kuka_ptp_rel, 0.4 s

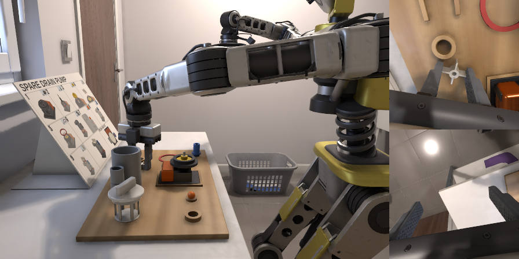R joints 10 104 8 125 -68 96 -144, 298 -358 1060, 0 0 -100, 0 100 0, 110. L joints 81 6 -100 54 89 -76 125, 543 36 827, 0 0 -100, -97 24 0, 37. Torso joints 398. Base. Camera 326 761 1130, 8 -96 -26, -100 -9 2

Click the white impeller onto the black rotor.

R: PTP_REL {A1 0.06, A2 -0.02, A3 -0.01, A4 0.04, A5 0.01, A6 0.03, A7 0.04}
L: PTP_REL {A1 2.66, A2 3.37, A3 1.13, A4 7.07, A5 0.21, A6 -2.35, A7 0.87}
L: GRIP(0.0)
